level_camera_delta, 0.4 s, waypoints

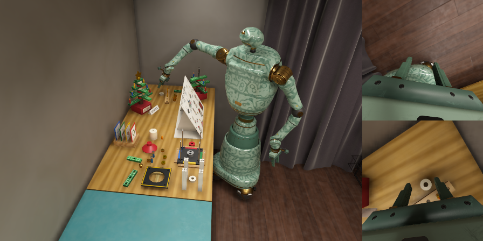R -184 1079 2151, -40 90 16, 40 1 92, 59. L 755 1458 1537, 17 98 -11, -71 4 -70, 54. Base. Camera 1954, 0 56 83, 100 0 0

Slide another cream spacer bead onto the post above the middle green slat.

R505577501500497501500 L500500500 B500500500
